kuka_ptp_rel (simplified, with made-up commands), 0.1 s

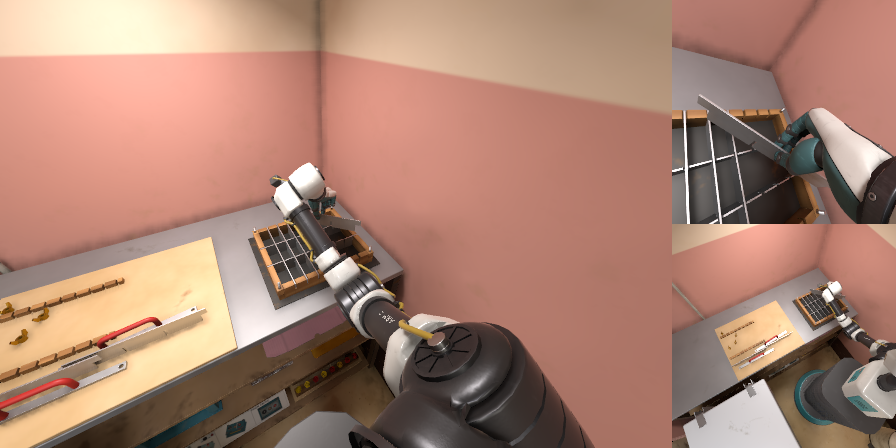R joints 38 24 83 -11 -94 46, 549 -488 144, 2 -5 -100, 50 -86 5, 0, tips 15 38 124, 24 53 126, 6 52 126, -10 42 58, -22 41 52. Torso joints 358. Base. Head -45 38. Camera 67 -66 630, 53 -56 -64, -71 -70 2

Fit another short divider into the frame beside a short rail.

PTP_REL {A1 0.79, A2 -0.28, A3 -1.77, A4 -2.11, A5 -0.96, A6 2.94}
